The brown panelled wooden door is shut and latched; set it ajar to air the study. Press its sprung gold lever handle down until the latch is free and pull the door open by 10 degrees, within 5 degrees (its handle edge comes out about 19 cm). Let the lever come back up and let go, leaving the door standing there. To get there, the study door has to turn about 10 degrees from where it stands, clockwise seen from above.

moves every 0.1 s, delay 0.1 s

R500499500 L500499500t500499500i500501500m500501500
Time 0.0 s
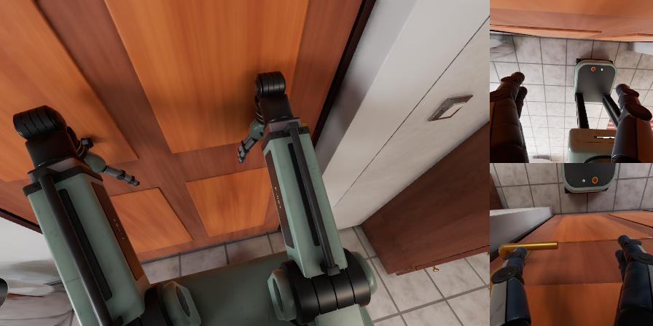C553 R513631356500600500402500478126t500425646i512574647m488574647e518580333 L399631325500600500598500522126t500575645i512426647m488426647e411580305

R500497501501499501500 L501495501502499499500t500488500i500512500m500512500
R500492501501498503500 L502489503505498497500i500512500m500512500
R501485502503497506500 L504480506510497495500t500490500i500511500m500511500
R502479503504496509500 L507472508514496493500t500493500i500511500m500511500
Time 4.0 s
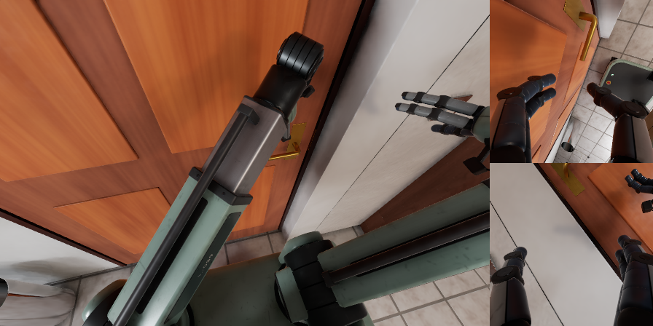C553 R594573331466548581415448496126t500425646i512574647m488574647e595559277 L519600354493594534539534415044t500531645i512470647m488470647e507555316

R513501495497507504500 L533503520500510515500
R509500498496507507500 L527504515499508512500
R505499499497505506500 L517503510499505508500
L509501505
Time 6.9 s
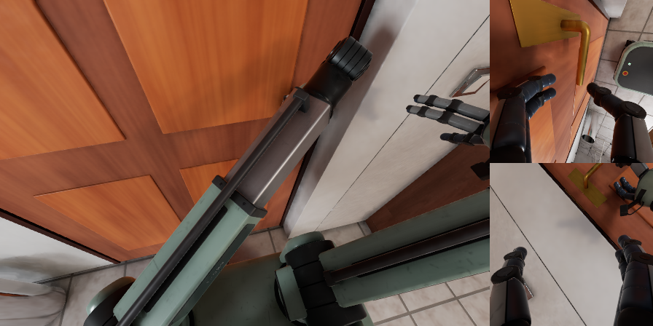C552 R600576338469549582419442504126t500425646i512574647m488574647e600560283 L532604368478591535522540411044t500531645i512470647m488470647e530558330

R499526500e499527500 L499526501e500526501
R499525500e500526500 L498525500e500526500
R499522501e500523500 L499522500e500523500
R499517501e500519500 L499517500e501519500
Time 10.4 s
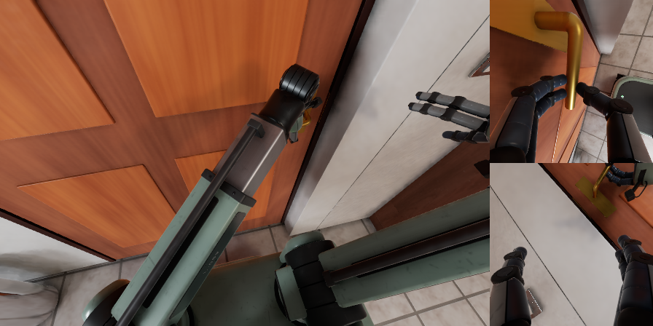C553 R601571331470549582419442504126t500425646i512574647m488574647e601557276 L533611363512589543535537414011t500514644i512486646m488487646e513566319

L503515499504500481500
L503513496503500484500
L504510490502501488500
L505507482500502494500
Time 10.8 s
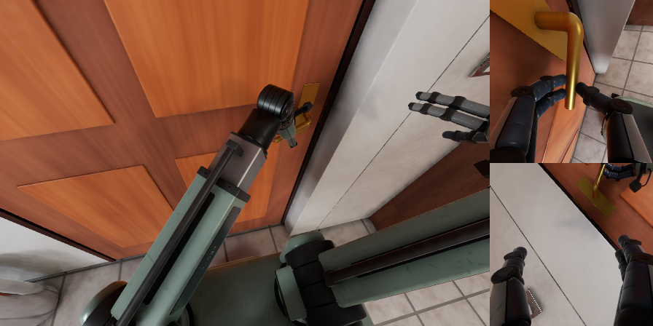C553 R601571331470549582419442504126t500425646i512574647m488574647e601557276 L534615363530583548543533416011t500514644i512486646m488486646e504573315

L505504474499503498500
L506503466499504500500
L506501461498504502500
L505499457498505506500
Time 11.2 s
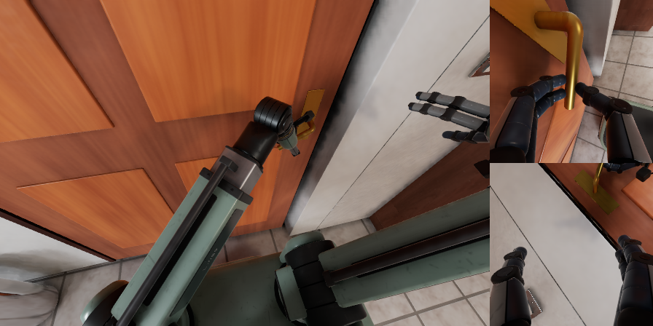C553 R601571331470549582419442504126t500425646i512574647m488574647e601557276 L536615354534581547541532415011t500513644i512485646m488485646e501576308

L504497455497505509500
L503495454497505512500
L502495455497505513500
L501494457497505513500
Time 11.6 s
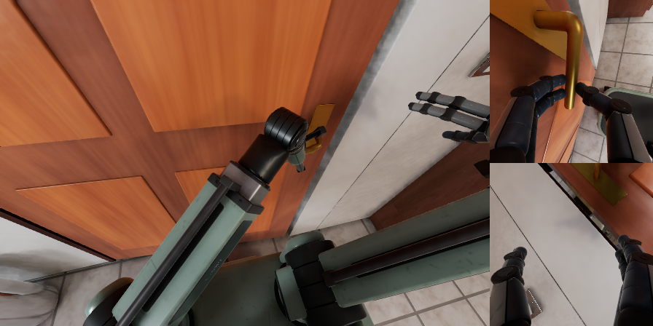C553 R601571331470549582419442504126t500425646i512574647m488574647e601557276 L537614339528586544533534412011t500513644i512485646m488486646e504573298

L501494461497505513500
L500493466498504513500
L500492473498504513500
L499490480498503514500
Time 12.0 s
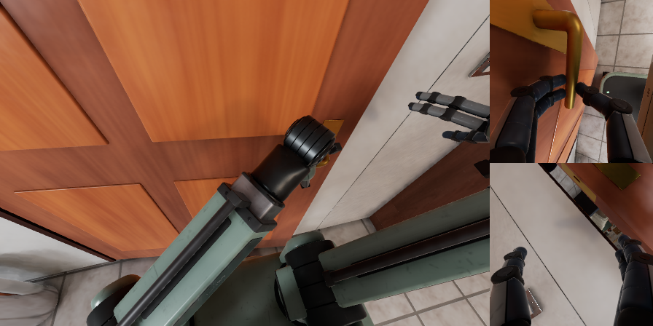C553 R601571331470549582419442504126t500425646i512574647m488574647e601557277 L537611326517590541523537410011t500513644i512486646m488486646e509570289

L499490488498503514500
L500490494499502514500
L500490498499502514500
L501490500499501514500
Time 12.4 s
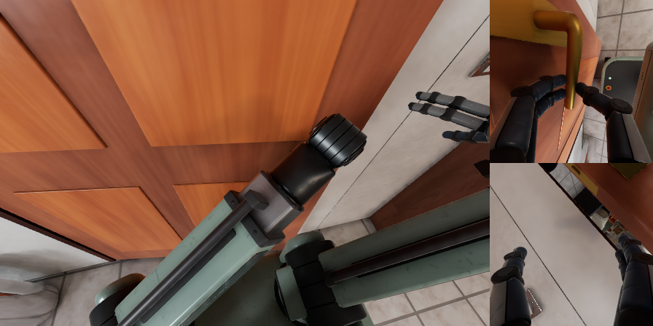C553 R601571331470549582419442504126t500425646i512574647m488574647e601557276 L536608322503592539514538409011t500514644i512486646m488486646e516565286

L501491501499501512500
L501492501499501511500t500483492i500518493m500517494
L501493501499501508500
L500495501499501506500
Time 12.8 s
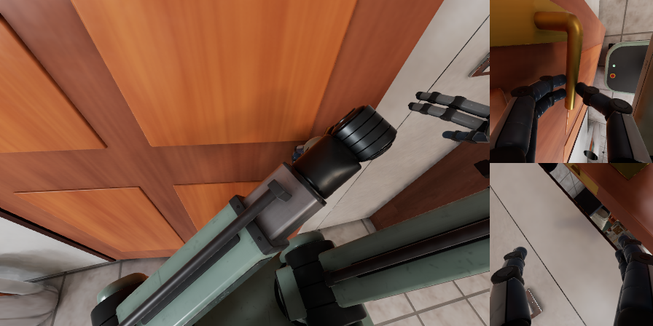C553 R601571331470549582419442504126t500425646i512574647m488574647e601557276 L536605322491592539508539408011t500514644i512486646m488486646e523562287

hold
hold
L500499500
hold
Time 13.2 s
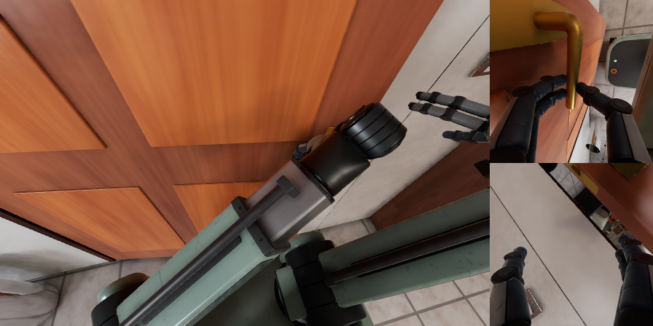C553 R601571331470549582419442504126t500425646i512574647m488574647e601557276 L536604322487592538505539408011t500514645i512486646m488487646e525561287

hold
L500498500t500490496i500509497m500508497
L500497500t500501500i500501500m500501500
L500496499t500502500i500498500m500498500
L500495498t500504500i500496500m500496500
L501492496501501498500t500510500i500489500m500488500
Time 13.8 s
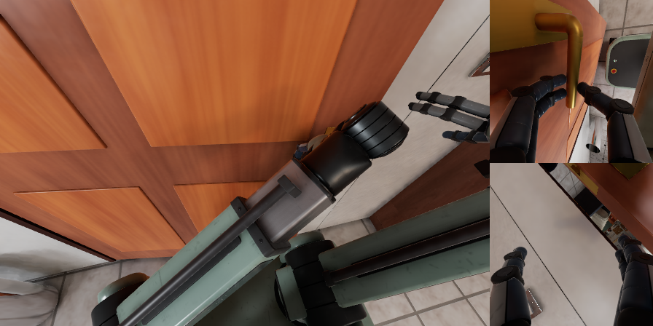C553 R601571331470549582419442504126t500425646i512574647m488574647e601557276 L537603321487592538505539408014t500517645i512485647m488486646e526560287

L503486494502502496500t500515500i500483500m500483500
L505476489503503492500t500513500i500486500
L506466483504504490500
L506459479504505489500
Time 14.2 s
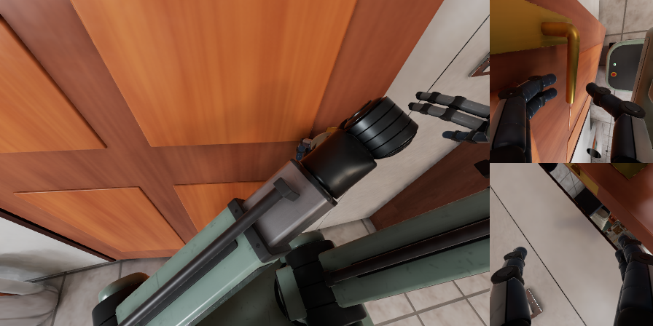C553 R601571331470549582419442504126t500425646i512574647m488574647e601557276 L538598319493591540505541409044t500531645i512470647m488470647e524557285

L505458478504505489500
L504463481503504490500
L502472485503503492500
L501483491
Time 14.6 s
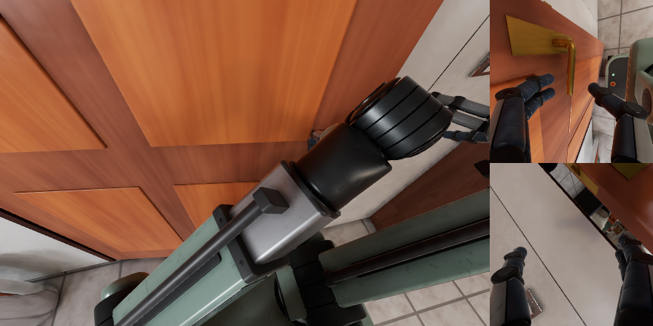C553 R601571331470549582419442504126t500425646i512574647m488574647e601557276 L540585312507589545506544411048t500533645i512468647m488468646e520548277

L500492496501501497500
hold
hold
hold
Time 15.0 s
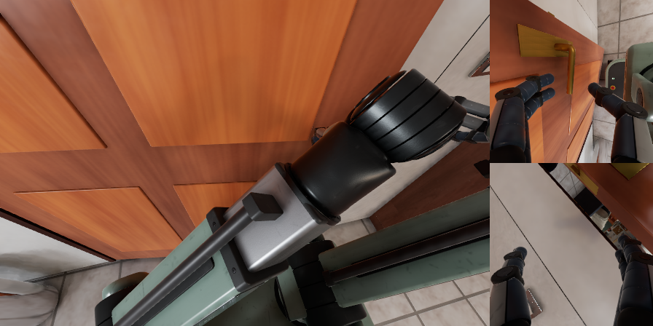C553 R601571331470549582419442504126t500425646i512574647m488574647e601557276 L541582310511588546506545411048t500533645i512468647m488468646e518545274

hold
hold
hold
hold
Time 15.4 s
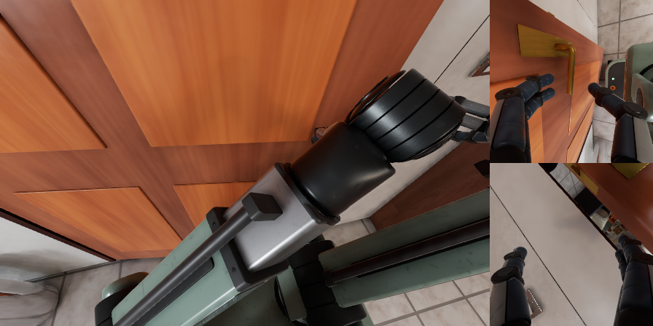C553 R601571331470549582419442504126t500425646i512574647m488574647e601557276 L541582310511588546506545411048t500533645i512468647m488468646e518545274

hold
hold
hold
hold
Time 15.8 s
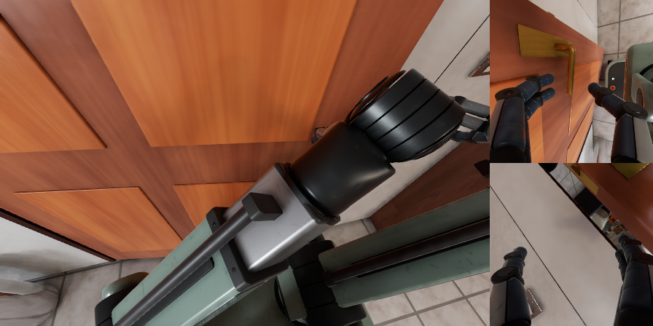C553 R601571331470549582419442504126t500425646i512574647m488574647e601557276 L541582310511588546506545411048t500533645i512468647m488468646e518545274

done
